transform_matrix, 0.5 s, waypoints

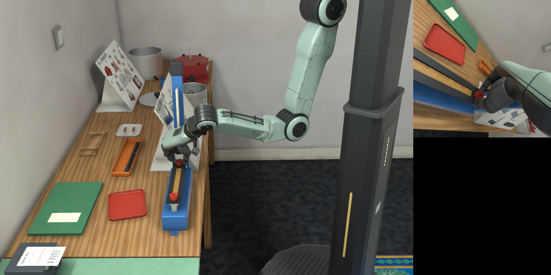R 448 347 116, 15 -34 -93, 95 31 4, 8, tips 18 37 149, 21 75 150, 8 53 82, -14 49 73. Base. Camera -492 1414 941, 54 -71 -46, -81 -59 -4
matrix: -0.275 0.949 0.151 0.448 0.886 0.312 -0.345 0.347 -0.374 0.038 -0.927 0.116; gripper: 0.008; thumb: 0.018 0.037 0.149; index: 0.021 0.075 0.150; middle: 0.008 0.053 0.082; ring: -0.014 0.049 0.073
base: 0.000 0.000 0.000

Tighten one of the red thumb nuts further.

matrix: 0.051 0.998 0.021 0.448 0.927 -0.040 -0.373 0.347 -0.371 0.038 -0.928 0.116; gripper: 0.000; thumb: 0.024 0.065 0.140; index: 0.025 0.050 0.141; middle: 0.008 0.053 0.081; ring: -0.014 0.050 0.072
